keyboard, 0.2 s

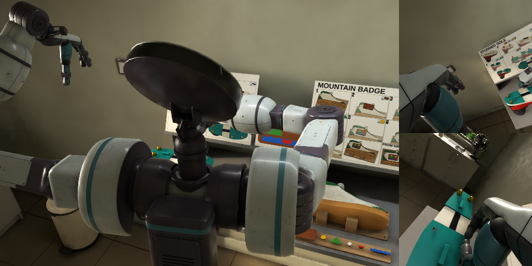R -137 1005 1357, 1 100 1, -87 0 49, 3, tips 24 41 134, 27 74 136, 9 56 88. L -478 534 1241, 0 100 0, -24 0 -97, 119, tips 21 14 152, 30 -130 154, 6 -130 154. Base. Camera 1216, -6 56 83, 99 10 0

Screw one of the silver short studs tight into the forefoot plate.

R> z3 thumb -2 -10 3 index -1 11 2
